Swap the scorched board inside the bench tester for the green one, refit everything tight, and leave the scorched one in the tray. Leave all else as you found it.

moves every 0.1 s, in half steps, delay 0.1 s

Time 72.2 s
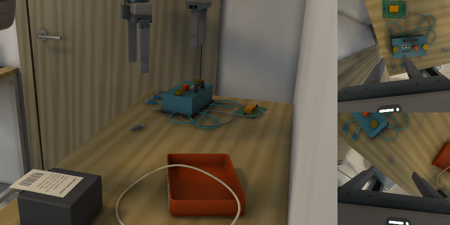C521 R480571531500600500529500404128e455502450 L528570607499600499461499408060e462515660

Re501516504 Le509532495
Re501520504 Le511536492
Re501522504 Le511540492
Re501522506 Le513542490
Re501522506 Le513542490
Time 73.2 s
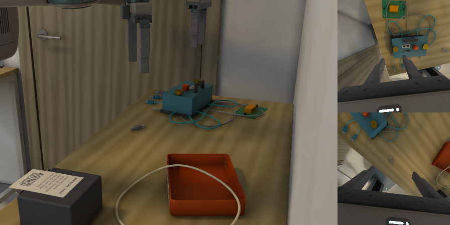C521 R481571531500600500529500404128e455510450 L528570607499600499461499408060e465530658

Re499524508 Le516540486
Re499522508 Le513530490
Re497520508 Le511520492
Re497520508 Le507512495
hold
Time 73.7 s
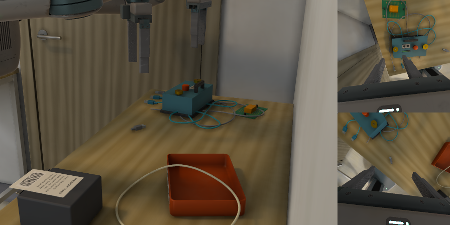C521 R481571531500600500529500404128e454514451 L528570607499600499461499408060e467537656

R496500501e499516506 L498498500e504504497
Re499512506 Le504502497
hold
hold
L496498499
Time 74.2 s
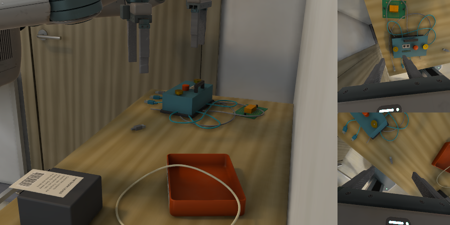C521 R480571531500600500529500404128e454517451 L528570607499600499461499408060e468537656

hold
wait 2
L498498498
Le500490502
Re501504504 Le495476505
Le491466507
